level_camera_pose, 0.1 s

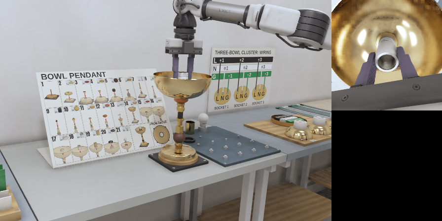R 60 144 1075, 0 100 0, 95 0 32, 36. Base. Camera 425, 1 23 97, 100 -4 0
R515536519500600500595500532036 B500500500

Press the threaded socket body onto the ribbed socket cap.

R515536519500600500595500531000
